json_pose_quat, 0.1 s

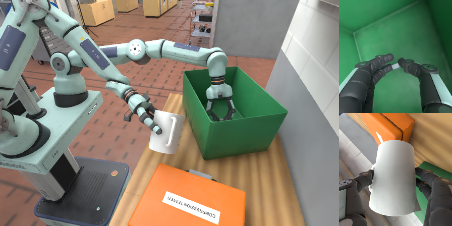R 638 -101 171, 79 -52 -31, 21 72 -66, 98, tips 0 -63 177, 15 57 178, -15 59 178. L 874 117 63, 23 -30 -93, -97 -11 -21, 11, tips 0 18 176, 15 -14 177, -15 -18 178. Camera 739 -551 627, -14 76 -63, 99 17 -1
{"right": {"position": [0.638, -0.101, 0.171], "rotation": [0.457, -0.076, 0.807, -0.367], "gripper": 0.098, "thumb": [0.000, -0.063, 0.177], "index": [0.015, 0.057, 0.178], "middle": [-0.015, 0.059, 0.178]}, "left": {"position": [0.874, 0.117, 0.063], "rotation": [0.033, 0.721, -0.665, 0.190], "gripper": 0.011, "thumb": [0.000, 0.018, 0.176], "index": [0.015, -0.014, 0.177], "middle": [-0.015, -0.018, 0.178]}}

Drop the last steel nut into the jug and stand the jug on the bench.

{"right": {"gripper": 0.084, "thumb": [0.000, -0.048, 0.177], "index": [0.015, 0.046, 0.178], "middle": [-0.015, 0.047, 0.178]}, "left": {"position": [0.874, 0.116, 0.087], "rotation": [0.028, 0.722, -0.662, 0.199], "gripper": 0.008, "thumb": [0.000, 0.016, 0.176], "index": [0.015, -0.015, 0.177], "middle": [-0.015, -0.014, 0.177]}}
